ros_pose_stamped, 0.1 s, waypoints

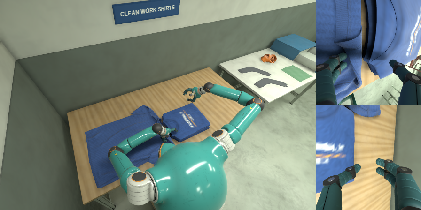R 503 -391 206, 55 22 -81, 82 6 57, 35, tips 0 -27 145, 12 26 147, -12 26 146. L 321 -139 50, -1 -56 -83, -1 -83 56, 100, tips 0 59 146, 12 -58 147, -12 -59 147. Base. Camera -116 265 1099, 55 -34 -76, -48 -88 4
right_pose: {position: {x: 0.5032, y: -0.3905, z: 0.2065}, orientation: {x: 0.629, y: 0.713, z: 0.276, w: 0.139}}
right_gripper: {position: 0.0352}
right_thumb: {thumb_x: 0.0000, thumb_y: -0.0266, thumb_z: 0.1453}
right_index: {index_x: 0.0115, index_y: 0.0256, index_z: 0.1470}
right_middle: {middle_x: -0.0115, middle_y: 0.0258, middle_z: 0.1464}
left_pose: {position: {x: 0.3209, y: -0.1387, z: 0.0501}, orientation: {x: 0.957, y: -0.007, z: -0.003, w: 0.291}}
left_gripper: {position: 0.1001}
left_thumb: {thumb_x: 0.0000, thumb_y: 0.0587, thumb_z: 0.1456}
left_index: {index_x: 0.0115, index_y: -0.0581, index_z: 0.1468}
left_middle: {middle_x: -0.0115, middle_y: -0.0588, middle_z: 0.1465}
base: {forward: 0.0000, left: 0.0000, turn_left: 0.000}

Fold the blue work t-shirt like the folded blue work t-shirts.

right_pose: {position: {x: 0.5036, y: -0.3901, z: 0.2059}, orientation: {x: 0.629, y: 0.713, z: 0.276, w: 0.139}}
right_gripper: {position: 0.0356}
right_thumb: {thumb_x: 0.0000, thumb_y: -0.0271, thumb_z: 0.1458}
right_index: {index_x: 0.0115, index_y: 0.0259, index_z: 0.1471}
right_middle: {middle_x: -0.0115, middle_y: 0.0259, middle_z: 0.1466}
left_pose: {position: {x: 0.3237, y: -0.1516, z: 0.0501}, orientation: {x: 0.957, y: -0.012, z: -0.001, w: 0.289}}
left_gripper: {position: 0.0994}
left_thumb: {thumb_x: 0.0000, thumb_y: 0.0590, thumb_z: 0.1456}
left_middle: {middle_x: -0.0115, middle_y: -0.0581, middle_z: 0.1467}
base: {forward: -0.0005, left: -0.0003, turn_left: 0.001}
